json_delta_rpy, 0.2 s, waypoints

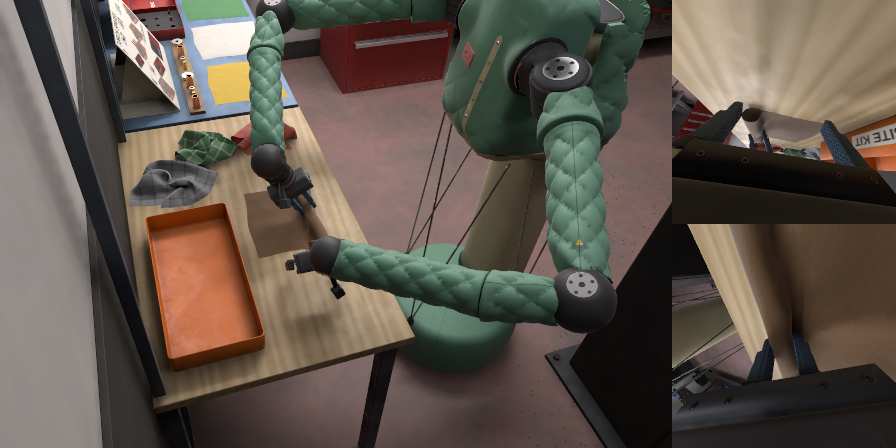R 630 66 878, -49 0 -87, 87 0 -49, 27. L 677 275 898, -1 -62 -78, 100 0 -1, 110. Base. Camera 966 1176 2011, -25 -65 -72, -95 31 5

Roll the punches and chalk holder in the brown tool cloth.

{"right": {"position": {"x": 3.5, "y": -0.9, "z": 2.9}, "rotation": {"roll": 0.1, "pitch": 7.0, "yaw": 0.0}, "grip": 0.20}, "left": {"position": {"x": -0.4, "y": -0.2, "z": 0.2}, "rotation": {"roll": 0.1, "pitch": -0.1, "yaw": 0.0}}}
